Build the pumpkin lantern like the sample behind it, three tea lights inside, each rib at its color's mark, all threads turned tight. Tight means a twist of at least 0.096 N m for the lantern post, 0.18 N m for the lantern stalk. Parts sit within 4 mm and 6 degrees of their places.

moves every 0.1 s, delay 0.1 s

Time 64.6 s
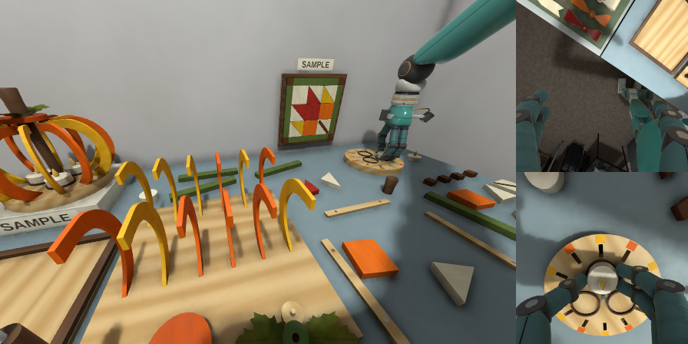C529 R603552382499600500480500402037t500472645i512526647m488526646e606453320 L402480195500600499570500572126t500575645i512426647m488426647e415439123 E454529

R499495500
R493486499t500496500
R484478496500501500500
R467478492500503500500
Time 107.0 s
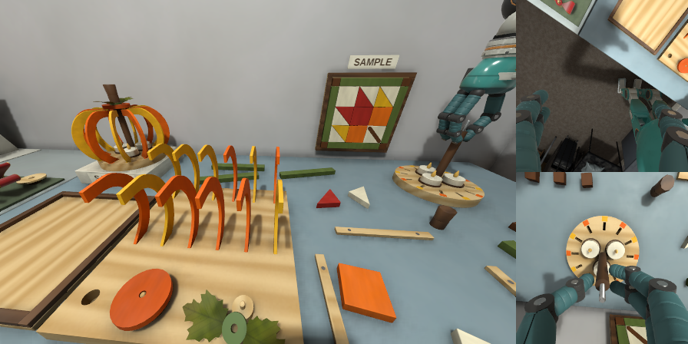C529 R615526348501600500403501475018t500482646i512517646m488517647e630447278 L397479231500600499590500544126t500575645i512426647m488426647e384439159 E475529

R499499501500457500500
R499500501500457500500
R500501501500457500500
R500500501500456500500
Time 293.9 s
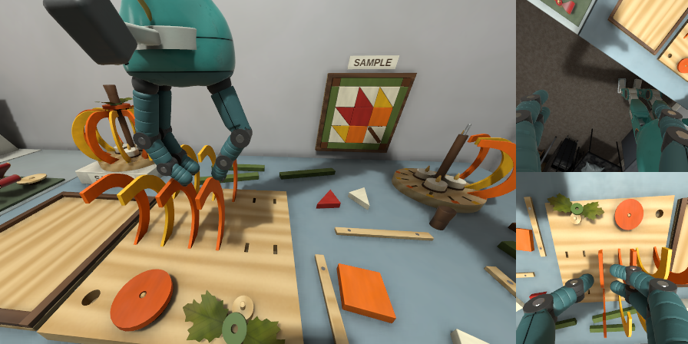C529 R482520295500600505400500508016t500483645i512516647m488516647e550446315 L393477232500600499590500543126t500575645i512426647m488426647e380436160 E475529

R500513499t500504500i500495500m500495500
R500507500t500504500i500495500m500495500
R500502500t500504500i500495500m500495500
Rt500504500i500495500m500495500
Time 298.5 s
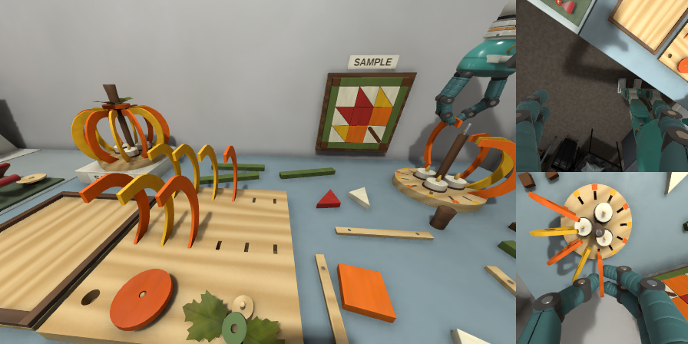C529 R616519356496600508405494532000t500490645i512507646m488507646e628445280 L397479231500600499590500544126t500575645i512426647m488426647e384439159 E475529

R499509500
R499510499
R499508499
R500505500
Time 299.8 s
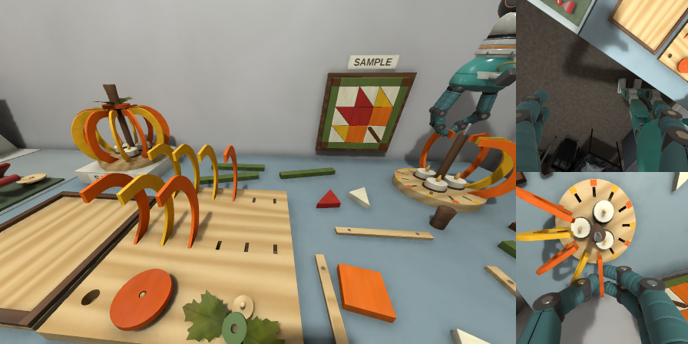C529 R616526356496600508405493532000t500490645i512507646m488507646e627447281 L397479230500600500590500544126t500575645i512426647m488426647e384439159 E475529

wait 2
R501501500t500508497i500494498m500494498
R501499500t500499500i500499500m500499500
R500498500t500498500i500501500m500501500
R498496500t500498500i500503500m500503500
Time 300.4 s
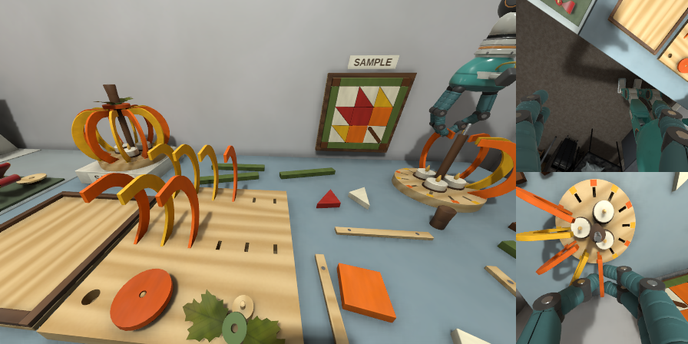C529 R616526354496600508406493534002t500489645i512508647m488508647e626447278 L394480232500600499591500542126t500575645i512426647m488426647e380439161 E475529

R492486499t500497499i500504499m500504499
R484478497500499501500t500492500i500510500m500510500
R468480493500498500500t500492500i500510500m500510500
R451486490500497499500
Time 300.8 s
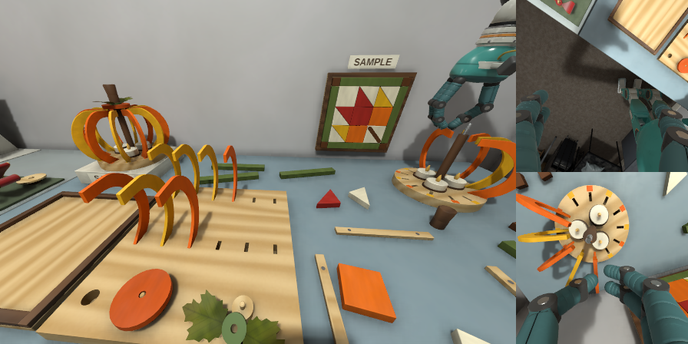C529 R611519355495600508405493531013t500483645i512514646m488514646e628445279 L397479230500600500590500544126t500575645i512426647m488426647e384439159 E475529

R441493488499497499500
R438497487499497500500
R438498487500497500500e488498515
R438498487500497500500e485498519
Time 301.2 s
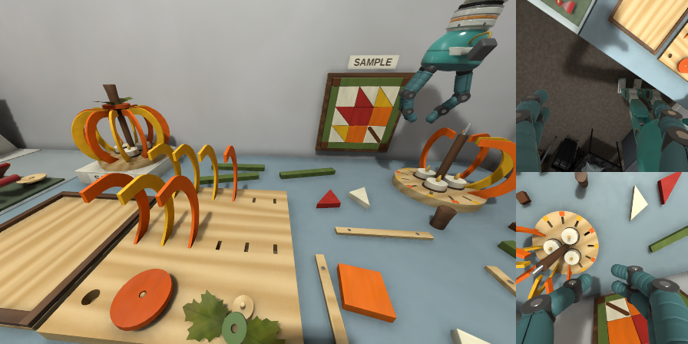C529 R585517348497600507404495528023t500479645i512519646m488519646e623445281 L394480232500600499591500542126t500575645i512426647m488426647e380439161 E475529

R437497487499497500500e481499523
R437499486498497499500e477501527
R436497487500497500500e473499527
R438499486500497500500
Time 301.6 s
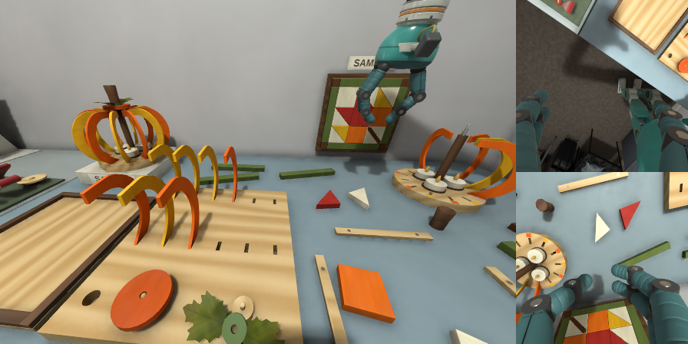C529 R559516343498600506403496523023t500479645i512520646m488520646e614445294 L396480233500600499591500542126t500575645i512426647m488426647e382439161 E475529

R438497487500496500500
R437500487499496499500
R437500487499497499500
R438500487500497500500e453499523
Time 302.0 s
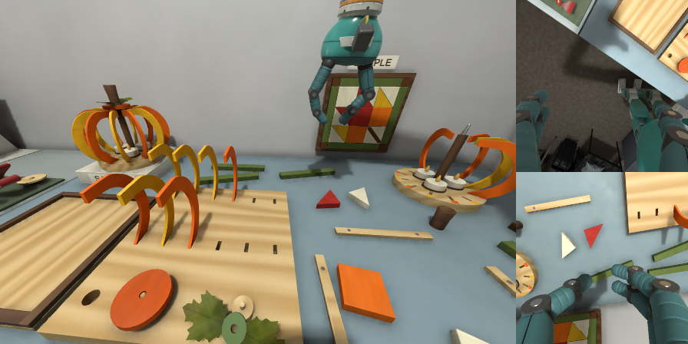C529 R532515337499600506402498518023t500479645i512520646m488520646e597446307 L396480233500600499591500542126t500575645i512426647m488426647e382439161 E475529

R438500486500497500500
R437499486500497500500
R437500486500497500500
R438500487500497500500e442501509
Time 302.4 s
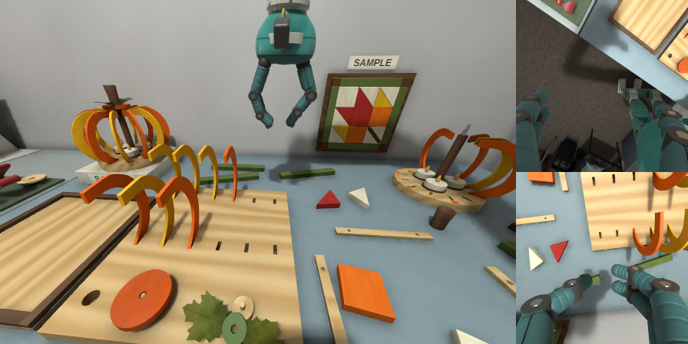C529 R501513331499600505401499514023t500479645i512520646m488520646e570444314 L393477232500600499590500543126t500575645i512426647m488426647e380436160 E475529

R441501488500497500500e443501504
R447505488500497499500e447505500
R462511491500498500500
R477516495
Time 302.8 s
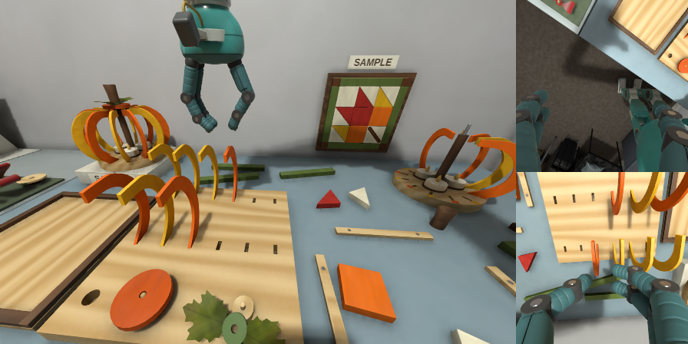C529 R480516326500600505400500508023t500479645i512520646m488520646e551448315 L397479230500600500590500544126t500575645i512426647m488426647e385439159 E475529

R491512499500499500500
R498504500
R500500500
hold
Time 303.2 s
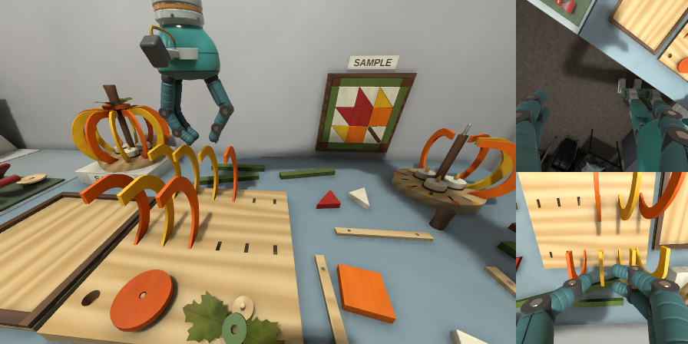C529 R473518326500600505400500508023t500479645i512520646m488520646e546448315 L393477232500600499590500543126t500575645i512426647m488426647e380436160 E475529

R500501500t500503500i500496500m500496500
R500507500t500504500
R499513499i500495500m500496500
R499514499t500504500i500495500m500495500
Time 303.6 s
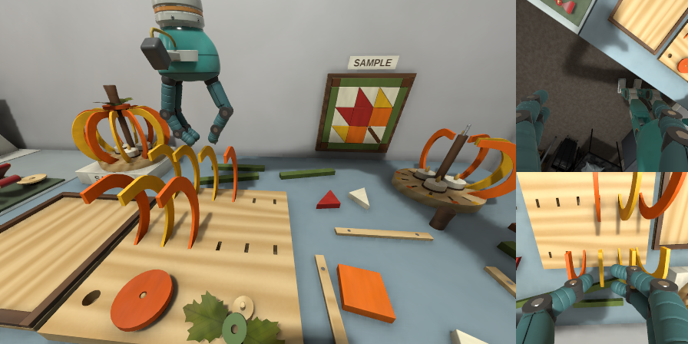C529 R473520326500600505400500508017t500482645i512517646m488517646e545449315 L393477232500600499590500543126t500575645i512426647m488426647e380436160 E475529

R500512500t500504500i500495500
R500507500i500495500m500495500
Rt500504500i500495500m500495500
R500500500t500504500i500495500m500495500
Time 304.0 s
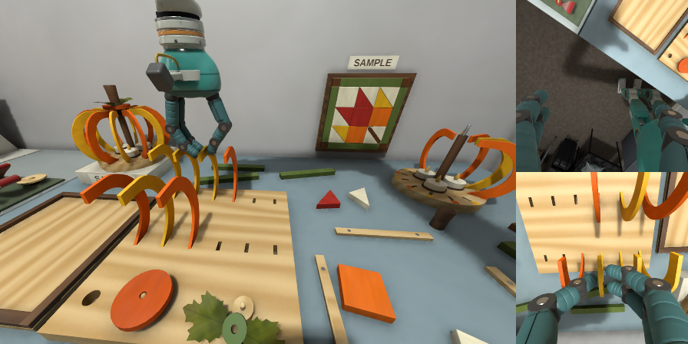C529 R473524325500600505400500508008t500486645i512511647m488512646e545451316 L393477232500600499590500543126t500575645i512426647m488426647e380436160 E475529

Ri500495500m500495500
Rt500504500i500495500m500495500
Rt500502499i500498499m500498499
R500495500t500508496i500494497m500494497
